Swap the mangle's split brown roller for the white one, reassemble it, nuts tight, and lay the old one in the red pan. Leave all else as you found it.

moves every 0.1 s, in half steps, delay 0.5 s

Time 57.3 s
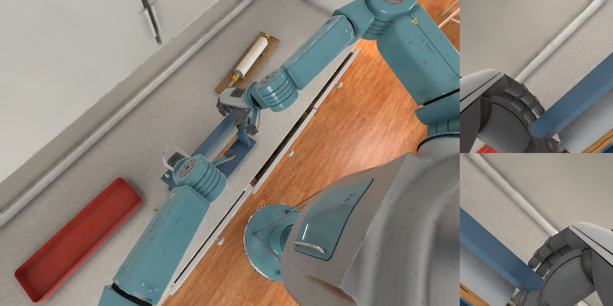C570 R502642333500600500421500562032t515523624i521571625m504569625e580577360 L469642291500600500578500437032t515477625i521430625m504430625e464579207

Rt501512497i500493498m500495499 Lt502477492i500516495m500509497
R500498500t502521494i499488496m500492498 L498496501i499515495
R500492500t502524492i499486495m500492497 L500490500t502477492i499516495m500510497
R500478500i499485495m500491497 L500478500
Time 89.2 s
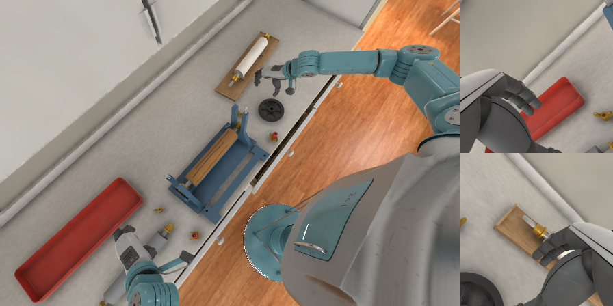C570 R538680390496600502420496560070t515505624i521590625m504590625e630618360 L443652246485598512577519439062t515492625i521414625m505415626e478595153

R489474554505498506500 L548466569502500503500e468490583
R489476554505496506500 L551478572
R490476556506496508500t500498500 L552490573502502503500
R490476556506498508500 L555504577502500503500
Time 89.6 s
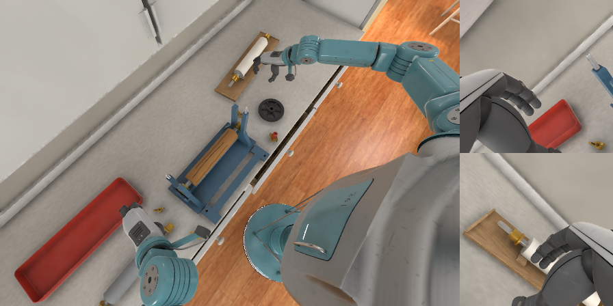C570 R536675402491599506419490558047t516519624i521580625m504583625e628617361 L452637258483598513577521440062t515492625i521414625m505415626e472593162

R492476555505498506500 L557512580502500503500e491510609
R490474556505498506500 L560522580502500503500e500514611
R489474554505498506500 L560530583e508522608
R491476553505498506500 L561534585504500502500e519526609
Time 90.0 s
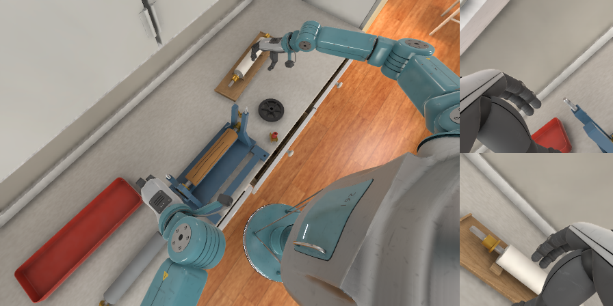C570 R534670413486599508419484556062t515508624i521585625m504586625e624616362 L462631273481597514576524440062t515492625i521414625m505415626e465592179

R491478553505498506500 L560534583e527524606
R491482550506498508500 L555536577502500503500e533524594
R492490539505498506500 L546534566502500503500e532524577
R496496524 L529522541
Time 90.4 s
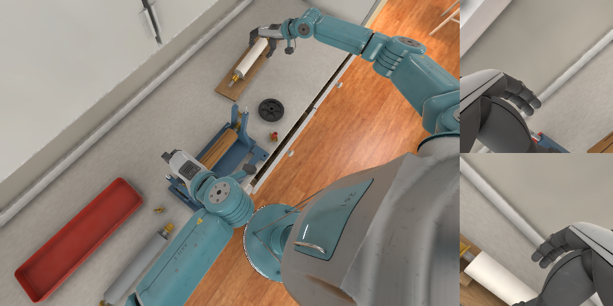C570 R531665425481598512419478554063t515508624i521585625m504586625e618615363 L474634290479596516576526440062t515492625i521414625m505415626e463594202

R497500510503500500500 L512510516
hold
hold
hold
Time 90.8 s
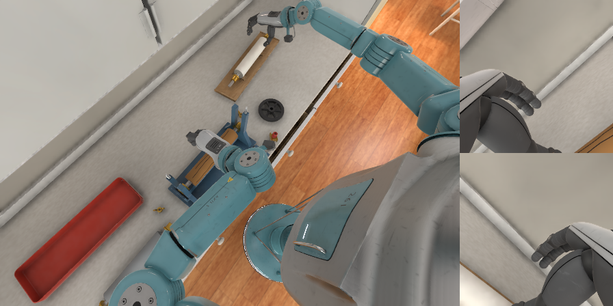C570 R529660436476596514419472552063t515508624i521585625m504586625e608614364 L486641307477596517575528441062t515492625i521414625m505415626e469599224

hold
hold
hold
L497500500
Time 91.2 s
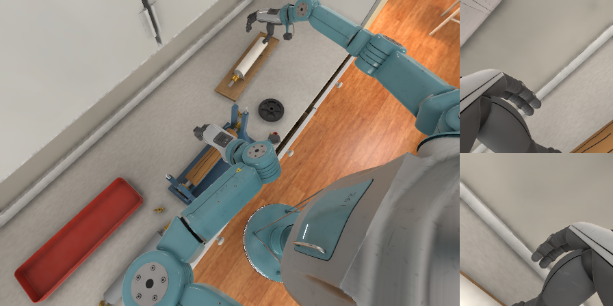C570 R529660438475596516419471551063t515508624i521585625m504586625e604614363 L488643310477596518575529441062t515492625i521414625m505415626e472602230

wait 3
R500504500 L501504502e502520499
R500518500e495524496 L501516502e506566495
R498536501e492548496 L500536500e514608492
R497552500e491562495 L497550500e519626492
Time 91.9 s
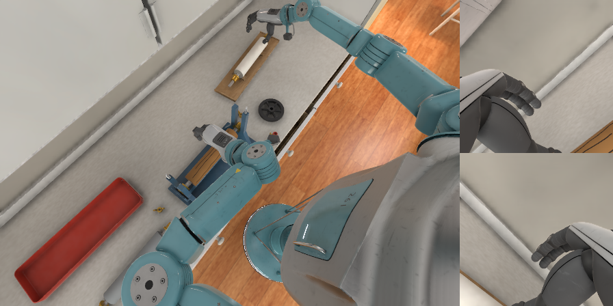C570 R529660438475596516419471551063t515508624i521585625m504586625e604614363 L488643310477596518575529441062t515492625i521414625m505415626e471602230

R498554501e493562498 L498552501e521620494
R500544500e497556500 L500544500e519600498
R502538499499500498500e501552502 L502538499e516584501
R500538500e501552502 L500540500e517584502
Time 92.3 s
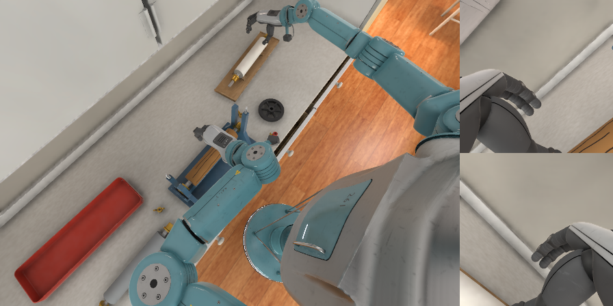C570 R529662438475596516419471551063t515508624i521585625m504586625e604616363 L488646311477596518575529441062t515492625i521414625m505415626e472607229

R500542500e501556502 L500542500e521590504
R500542500e503560500 L500542500e529596505
R500534500e506558501 L503534500e535596509
R500518500501500502500e504546502 L502520499e537582512
